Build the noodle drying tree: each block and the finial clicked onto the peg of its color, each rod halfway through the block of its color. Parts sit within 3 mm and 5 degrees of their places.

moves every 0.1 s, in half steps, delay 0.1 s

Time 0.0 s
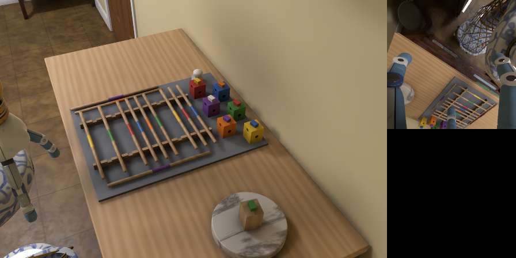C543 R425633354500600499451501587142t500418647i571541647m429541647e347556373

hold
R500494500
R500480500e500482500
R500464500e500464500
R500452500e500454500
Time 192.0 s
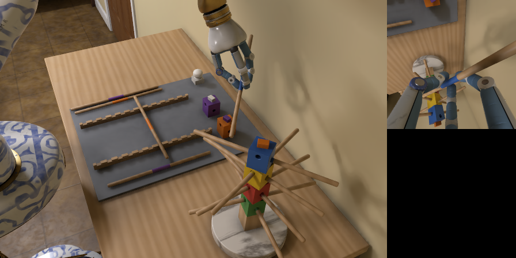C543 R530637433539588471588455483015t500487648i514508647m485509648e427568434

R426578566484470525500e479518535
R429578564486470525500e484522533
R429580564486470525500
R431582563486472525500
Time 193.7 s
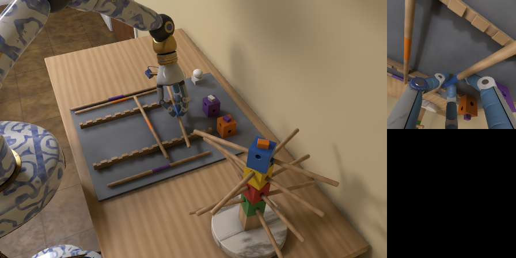C543 R490690469516591463591500540015t500487648i514508647m485509648e421590455

R500506500496494501500
R499512502492486500500
R497516503488482498500
R498516501488484498500
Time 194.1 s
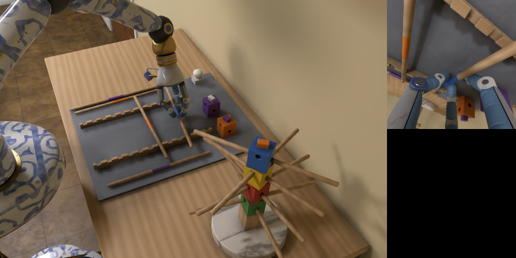C543 R490692469519590461589502546015t500487648i514508647m485509648e420591456

R498518501
R500516500498496499500
R500510500
hold
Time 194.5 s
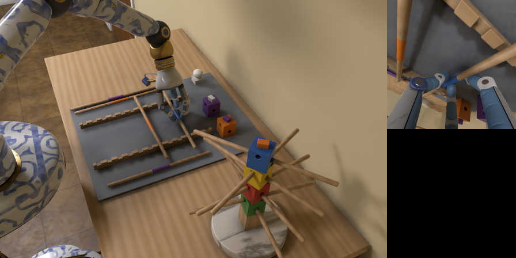C543 R490695469522588458586503551015t500487648i514508647m485509648e419594458

hold
hold
Rt500496498i501501499m500500498
Rt500494498i503501499m498501498
Rm498501499
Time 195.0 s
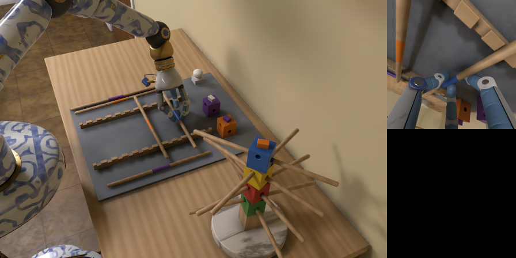C543 R490695469522588458586503551015t500485647i514508647m486508647e419595458

R500496500t500497500
R500486500
R500474500
R501470498
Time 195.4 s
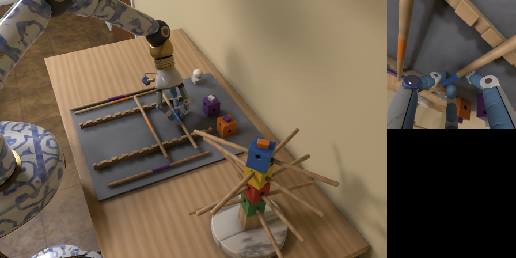C543 R490693470522588458586503551022t500481647i516509646m484509647e419594458

R500474500
R500486500
hold
hold
